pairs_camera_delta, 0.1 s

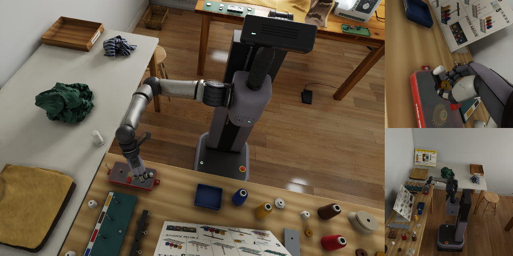R -207 193 933, -5 54 84, 40 78 -48, 18, tips 15 25 104, 20 56 105, 5 55 105, -8 34 51. Base. Camera 1728, 6 -55 -83

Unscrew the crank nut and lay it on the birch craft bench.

position x=+0 y=+0 z=+0 rotation rx=-0.7 ry=+3.8 rz=+6.4 grip=+3 thumb thumb_x=-1 thumb_y=-2 thumb_z=+0 index index_x=+0 index_y=+2 index_z=+0 middle middle_x=+0 middle_y=+3 middle_z=+0 ring ring_x=+0 ring_y=+0 ring_z=+1 | base forward=+0 left=+0 turn_left=+0.0
